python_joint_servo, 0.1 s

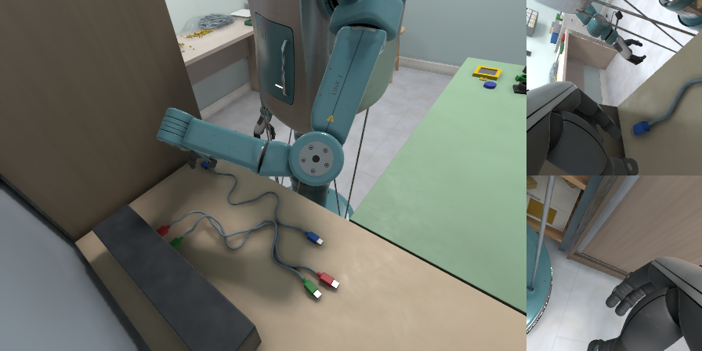R joints -43 14 -5 89 0 -20 15, 52 -281 571, -29 0 -96, 96 0 -29, 43, tips 15 18 124, 21 76 125, 4 76 125. L joints 41 26 -49 96 79 -77 -94, 415 37 866, 31 -28 -91, 68 73 0, 17, tips 15 -25 125, 15 -69 125, 7 -44 74. Torso joints 336. Base. Camera 452 642 1339, -25 -66 -70, -89 44 -10
right.servo_j([-0.749, 0.246, -0.089, 1.557, 0.005, -0.345, 0.256])
right.gripper.move(0.043)
right.move_thumb(0.015, 0.018, 0.124)
right.move_index(0.021, 0.076, 0.125)
right.move_middle(0.004, 0.076, 0.125)
left.servo_j([0.717, 0.445, -0.852, 1.683, 1.375, -1.335, -1.646])
left.gripper.move(0.017)
left.move_thumb(0.015, -0.025, 0.125)
left.move_index(0.015, -0.069, 0.125)
left.move_middle(0.007, -0.044, 0.074)
torso.move(0.336)
base.move(0.000, 0.000, 0.000)

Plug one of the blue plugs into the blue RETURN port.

right.move_middle(0.004, 0.075, 0.125)
left.servo_j([0.749, 0.366, -0.912, 1.595, 1.396, -1.378, -1.777])
left.gripper.move(0.016)
left.move_thumb(0.015, -0.024, 0.124)
left.move_middle(0.006, -0.043, 0.073)
